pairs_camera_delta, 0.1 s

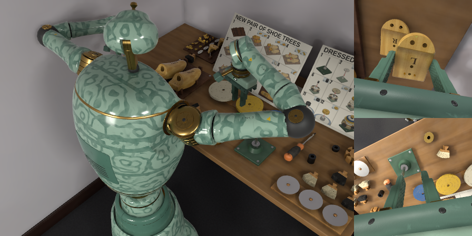R 219 -64 1269, 6 71 70, -57 -55 61, 30. L -262 -292 1787, 12 63 77, -71 -49 51, 62. Base. Camera 1982, -6 -71 -71

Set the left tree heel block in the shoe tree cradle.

R: position x=+0 y=+0 z=+0 | L: position x=+36 y=+17 z=-30 rotation rx=-1.9 ry=-0.7 rz=+0.8 grip=-10
